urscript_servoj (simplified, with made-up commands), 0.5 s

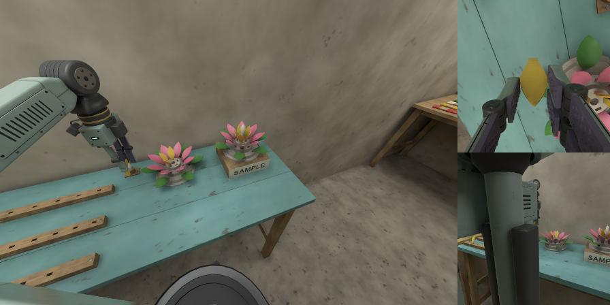R joints -79 110 73 96 66 104 -104, 652 214 1011, -1 -2 -100, 99 -16 -1, 28. Torso joints 611. Base. Camera 238 -20 1349, 74 -18 -65, -24 -97 0
servoj([-1.3792, 1.9141, 1.2782, 1.6788, 1.1604, 1.8103, -1.8154])
rq_move(197)
set_torso([0.611])
set_base([0.000, 0.000, 0.0000])

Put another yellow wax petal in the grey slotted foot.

servoj([-1.0519, 1.9045, 1.3068, 1.5723, 1.1875, 1.8284, -1.4562])
rq_move(199)
